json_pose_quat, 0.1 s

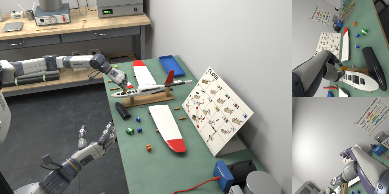R 546 -332 386, 32 93 15, 91 -35 20, 88, tips 15 -5 125, 21 99 126, 4 98 126, -12 100 122, -28 99 105. L 730 197 148, 46 12 -88, -51 85 -15, 4, tips 15 -33 124, 16 -59 125, 7 -45 62, -10 -43 56, -22 -42 51. Base. Camera 563 -962 1000, 19 76 -62, 97 -25 -1
{"right": {"position": [0.546, -0.332, 0.386], "rotation": [0.374, -0.488, -0.430, -0.661], "gripper": 0.088, "thumb": [0.015, -0.005, 0.125], "index": [0.021, 0.099, 0.126], "middle": [0.004, 0.098, 0.126], "ring": [-0.012, 0.100, 0.122], "little": [-0.028, 0.099, 0.105]}, "left": {"position": [0.730, 0.197, 0.148], "rotation": [0.246, -0.276, 0.929, -0.006], "gripper": 0.004, "thumb": [0.015, -0.033, 0.124], "index": [0.016, -0.059, 0.125], "middle": [0.007, -0.045, 0.062], "ring": [-0.010, -0.043, 0.056], "little": [-0.022, -0.042, 0.051]}, "base": [0.000, 0.000, 0.000]}

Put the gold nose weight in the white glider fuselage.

{"right": {"gripper": 0.089, "thumb": [0.015, -0.006, 0.124], "middle": [0.004, 0.099, 0.126], "ring": [-0.013, 0.100, 0.122]}, "left": {"position": [0.717, 0.211, 0.151], "rotation": [0.230, -0.204, 0.950, -0.047], "gripper": 0.000, "thumb": [0.016, -0.044, 0.120], "index": [0.017, -0.049, 0.121], "middle": [0.007, -0.044, 0.063], "ring": [-0.010, -0.044, 0.055]}}
